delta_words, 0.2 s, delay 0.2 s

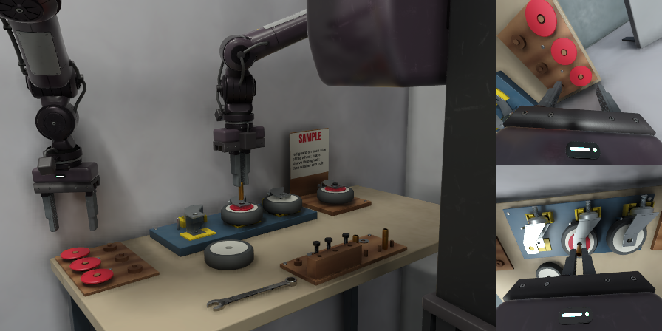R -24 243 1027, 0 100 0, 82 0 58, 10. L -353 285 871, 1 100 7, -100 1 3, 68. Base. Camera 1202, -1 20 98, 100 3 0

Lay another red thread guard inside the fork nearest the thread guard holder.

R right 0 close 10 L left 4 down 32 near 1 ccw 7 B500500500
